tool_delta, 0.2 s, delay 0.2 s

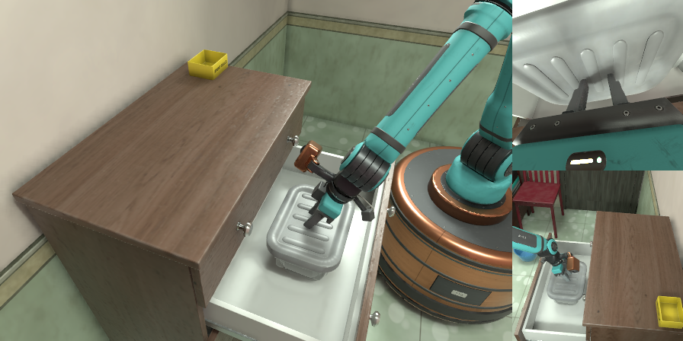R 150 685 598, -38 91 16, -38 0 -92, 36. Camera 816, 1 66 75, 100 -1 0

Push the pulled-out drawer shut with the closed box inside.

R550505440500492500500
